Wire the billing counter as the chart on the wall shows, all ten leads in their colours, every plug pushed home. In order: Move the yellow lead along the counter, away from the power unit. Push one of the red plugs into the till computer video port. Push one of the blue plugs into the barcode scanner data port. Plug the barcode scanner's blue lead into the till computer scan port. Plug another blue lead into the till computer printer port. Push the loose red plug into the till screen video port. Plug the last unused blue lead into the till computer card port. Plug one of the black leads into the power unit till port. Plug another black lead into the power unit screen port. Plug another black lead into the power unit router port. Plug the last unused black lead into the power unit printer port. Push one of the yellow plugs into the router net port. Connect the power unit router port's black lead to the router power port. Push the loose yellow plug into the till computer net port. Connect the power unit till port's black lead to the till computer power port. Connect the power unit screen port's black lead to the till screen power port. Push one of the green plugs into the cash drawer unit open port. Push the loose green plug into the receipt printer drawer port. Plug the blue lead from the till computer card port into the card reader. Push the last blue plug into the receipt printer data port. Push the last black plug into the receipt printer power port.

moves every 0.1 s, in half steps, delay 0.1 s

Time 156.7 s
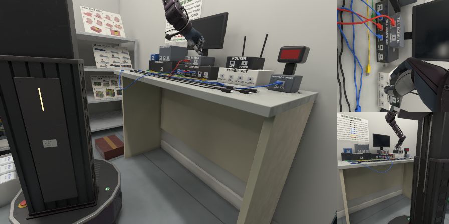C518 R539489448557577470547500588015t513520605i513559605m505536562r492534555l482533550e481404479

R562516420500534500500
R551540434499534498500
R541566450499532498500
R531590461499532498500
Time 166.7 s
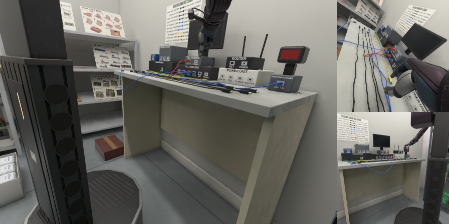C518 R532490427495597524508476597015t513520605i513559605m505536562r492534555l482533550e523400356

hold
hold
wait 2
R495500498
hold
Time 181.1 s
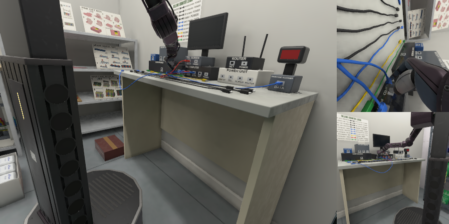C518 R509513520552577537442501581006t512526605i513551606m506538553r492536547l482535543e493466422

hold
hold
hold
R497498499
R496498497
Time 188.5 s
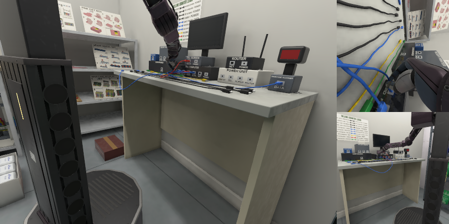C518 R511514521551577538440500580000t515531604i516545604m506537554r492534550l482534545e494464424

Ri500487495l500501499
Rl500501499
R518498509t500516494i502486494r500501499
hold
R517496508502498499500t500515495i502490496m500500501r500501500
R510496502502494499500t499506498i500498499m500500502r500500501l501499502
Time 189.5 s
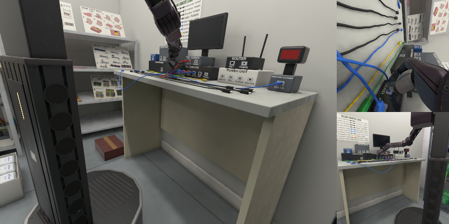C518 R510512520550577540437500578003t513528604i513550605m506538557r492534551l482533547e496464421

R489418448510528489500i500502500
R500414438511532486500m500500501r500500501e468538440
R514426427512534488500
R528446418509536491500
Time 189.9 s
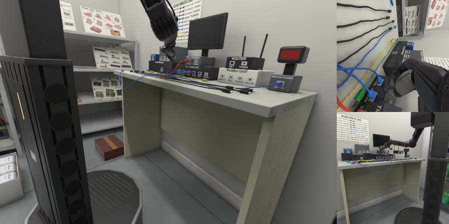C518 R509495509562571535452498588012t512522605i513556605m506537562r492534555l482533550e491472407

R540470411506536495500
R548486405505534497500
R553496400504534500500
R553500400504532503500
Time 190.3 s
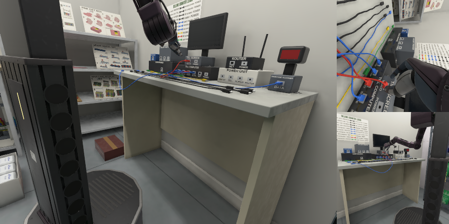C518 R516490493569568525471495596012t512522605i513556605m506537562r492534555l482533550e489475397

R555500399504534503500
R555500401503534501500
R555500401503534501500
R554502402501534502500
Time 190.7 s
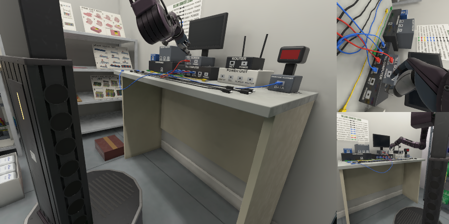C518 R527490473572569511493492599012t512522605i513556605m506537562r492534555l482533550e487476382

R554500402502534504500
R554500402504534503500
R555500401503532501500
R555500401503532501500
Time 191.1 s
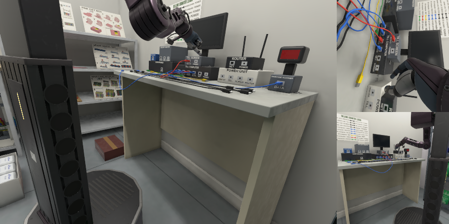C518 R538490454571570496515490598012t512522605i513556605m506537562r492534555l482533550e484474371

R554498404503534501500
R555500401503534501500
R555500401503534501500
R555498401504532503500
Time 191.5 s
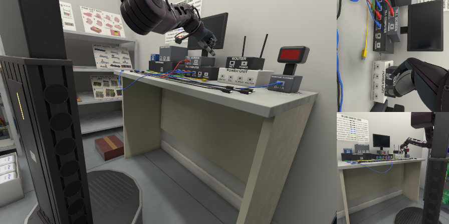C518 R551490431567571481539488591012t512522605i513556605m506537562r492534555l482533550e481471360

R553504407502534504500
R552514412500534504500
R547534421498534505500
R540560430495532509500
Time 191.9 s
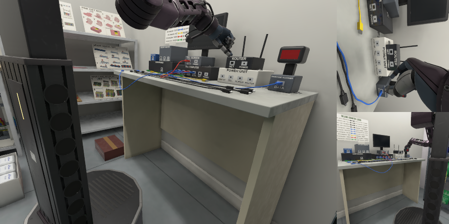C518 R562491412559574468558488580012t512522605i513556605m506537562r492534555l482533550e480470357

R536580439493532512500
R532588445493532512500
R525580455493530512500
R518562467495522509500
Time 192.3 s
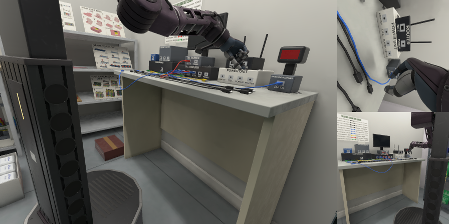C518 R568505401547576455573495568012t512522605i513556605m506537562r492534555l482533550e480472361

R509536482495512504500
R503516492
R500504500498502501500
hold
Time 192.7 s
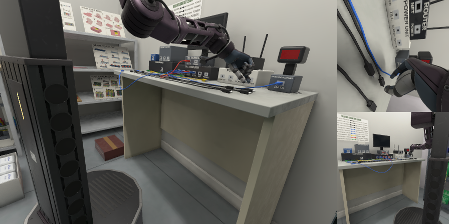C518 R571513395539576448580500560012t512522605i513556605m506537562r492534555l482533550e481474365

hold
hold
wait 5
R501500502
hold
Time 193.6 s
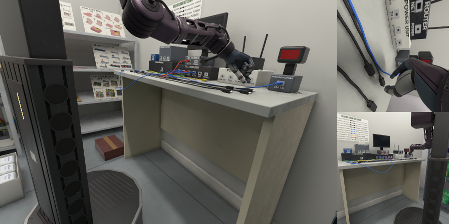C518 R571514396538576448580500560012t512522605i513556605m506537562r492534555l482533550e481474366

hold
hold
R501506502500502500500
R504514500500504500500
R506526499500506500500
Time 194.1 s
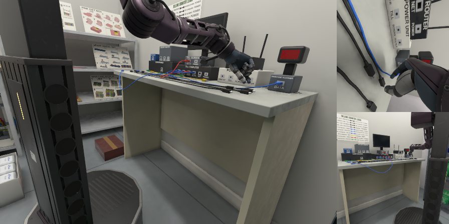C518 R571514396538576448581500559012t512522605i513556605m506537562r492534555l482533550e481474366

R508530498500508500500
R506526499
R504516498
R500508500
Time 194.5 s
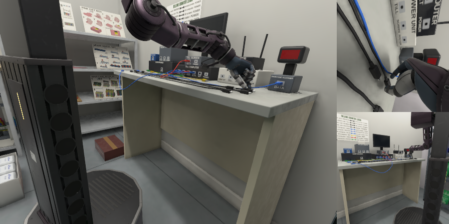C518 R573519395536577446583500556012t512522605i513556605m506537562r492534555l482533550e482475370

hold
R498500501
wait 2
Rt500507500i500495500
hold
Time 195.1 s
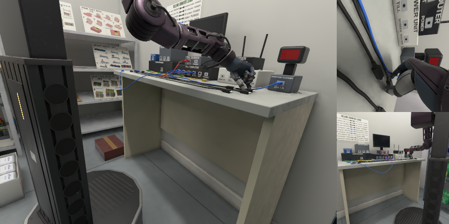C518 R573521395536577446583500556012t512522605i513556605m506537562r492534555l482533550e482475370

Ri500495500
Rt500506499i500495500
Rt500506499i500495500
Rt501504499i501497499
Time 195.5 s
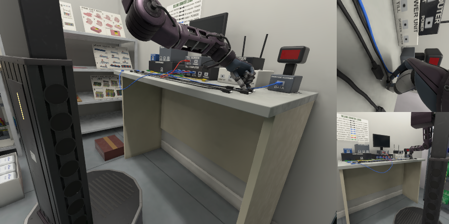C518 R573521395536577446583500556003t512529605i513551606m506537562r492534555l482533550e482475370

Rt501512496i502489496m500500499r500500499l500500499
Rt502518493i503482493m500500497r500500497l500500498
R498494501t502520492i503480492l501500498
R498488501m500500497l501500498
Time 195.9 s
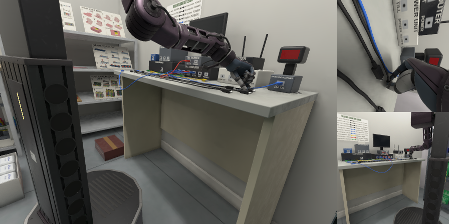C518 R573521395536577446583500556000t512531604i513550605m506537561r492534554l482533549e482475370

R495476504502496499500m500500497r500500498l501500498
R490466511502488499500i496483492r500500498
R484456518501478497500i494485493m500500497r500500498l500500498
R478454524500468496500
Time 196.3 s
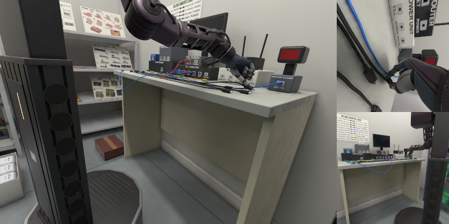C518 R572516396538577448581500558000t506536602i523546605m506537557r492534551l483533547e482474368

R473456528500462496500m500500498r499500498l500500498
R472458531500460496500i497484492m500500498r499500498
R471458533501460497500
R471458533501458497500
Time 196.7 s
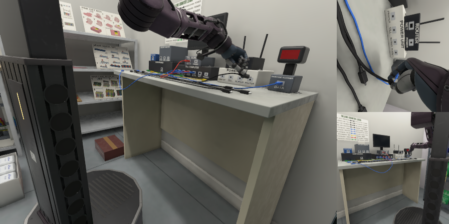C518 R567507402552575461563497578000t503534602i514549605m506537554r491534549l482533544e482468355

R472458531501458497500m500501499r500501499l500501499
R472458531501458497500
R473460532501460497500t508518494r500501499
R471466533501460497500
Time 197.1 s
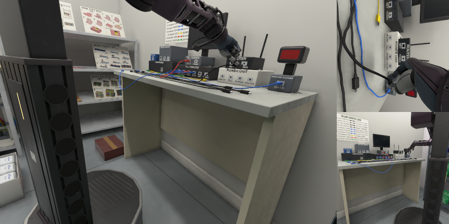C518 R563500407562575475541496591000t505532603i514549605m506538553r492534548l482534544e484461347

R470478536500460500500
R468494539497458504500t507518493r500501499l500501499
R469508543495460504500
R469516543494460505500
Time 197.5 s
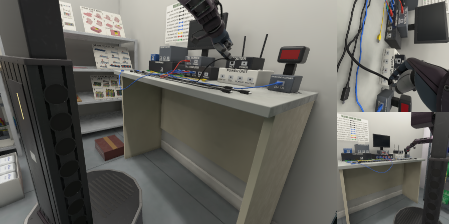C518 R557495415567574492516496599000t505532604i514548605m506538553r492535548l482534543e491451340

R476520542495460504500t506518493i502483493
R488522541495458504500
R503524540497460504500
R514524535499464503500
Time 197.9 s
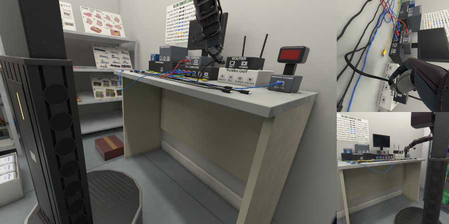C518 R553499424564576510485500599000t502533603i513548605m506538553r492536547l482535543e506437343

R521524530501468502500
R521518521501474502500
R519510513500482500500
R515508508500486500500t514516495r500501500
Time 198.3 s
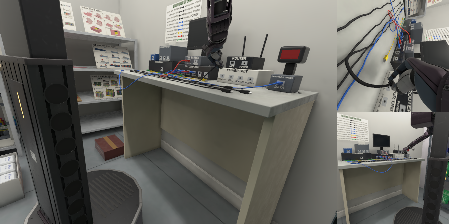C518 R556504430560577522466500594000t500534602i514546605m506538553r492536547l482535543e516429351

R508510507500486500500
R508510507500486500500
R510516513500482500500
R517524523500474500500
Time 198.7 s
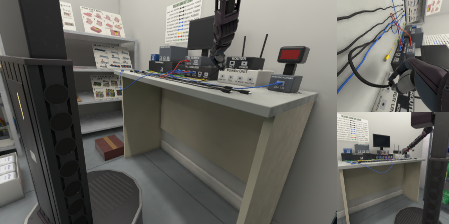C518 R560506432558576528457499590000t500534602i515545604m506538553r492536547l482535543e523424360

R527528529498470501500
R532528531496474502500
R531526529498484501500
R522518523
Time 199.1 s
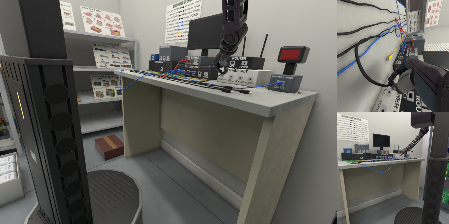C518 R564510437552577537443500582000t500534602i515545604m506538553r492536547l482535543e525427370

R513510514499498498500
R505504506
hold
hold
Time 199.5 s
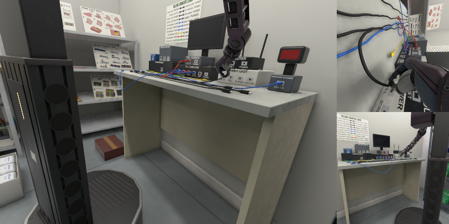C518 R568513440551577539440500580000t500534602i515545604m506538553r492536547l482535543e526431376

R498498501
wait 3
R492498497
R485496492500502500500
R482492484500508500500
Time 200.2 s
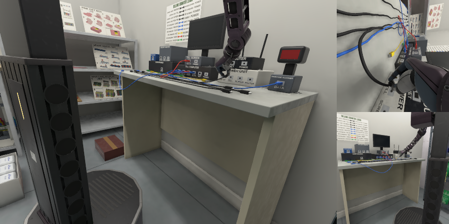C518 R568513440551577538440500580000t500534602i515545604m506538553r492536547l482535543e526430375

R482490480500518500500
R484490481502528499500
R488492484502534499500
R493494486500534500500
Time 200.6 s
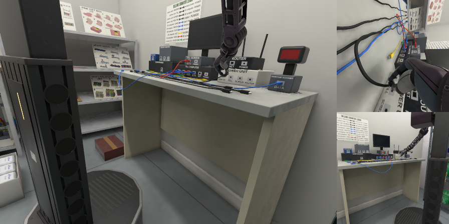C518 R565512436556576531452500588000t500534602i515545604m506538553r492536547l482535543e524429367

R495494489500530500500
R494496492500528500500
R494496492500528500500
R497496488500530500500
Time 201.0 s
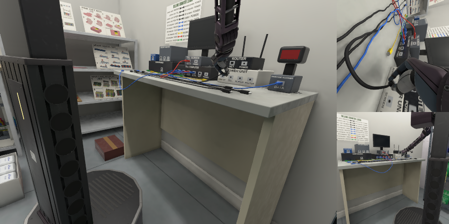C518 R564511434561577520468500595000t500534602i515545604m506538553r492536547l482535543e521432361

R501496484500532500500
R505496482499536498500e440574475
R507496481501540497500
R507500481501542497500
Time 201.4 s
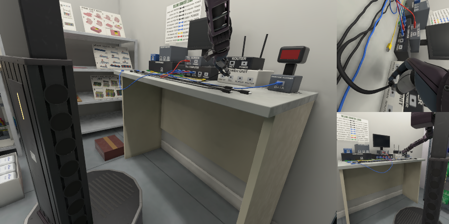C518 R564511431563577507489500599000t500534602i515545604m506538553r492536547l482535543e511444355

R506502484501542497500
R503506488499542498500
R501508488499540498500
R500510491499540498500
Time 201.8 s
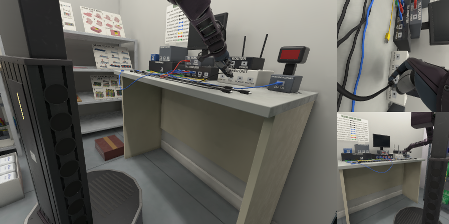C518 R565512426563577489517500599000t500534602i515545604m506538553r492536547l482535543e499458355

R500512491499538498500
R501514493500534500500
R500518496502526499500
R500526500
